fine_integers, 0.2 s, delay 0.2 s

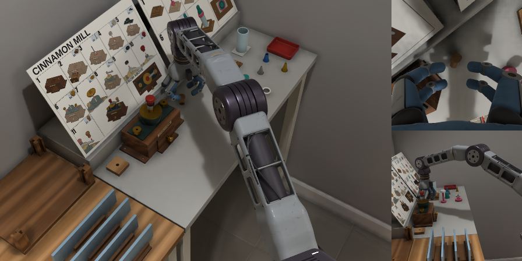R 921 -417 49, 0 0 -100, -54 -84 0, 36, tips 18 -26 130, 18 26 130, -18 26 130, -18 -26 131. Camera 252 534 1194, 36 -55 -75, -83 -55 1
92096,-41717,4885,-30138,8782,58,3631,1841,-2647,13050,1842,2584,13048,-1842,2568,13049,-1842,-2629,13081

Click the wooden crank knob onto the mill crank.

92197,-41668,2410,-30184,8648,34,3663,1841,-2616,13099,1842,2639,13038,-1842,2561,13037,-1842,-2640,13072
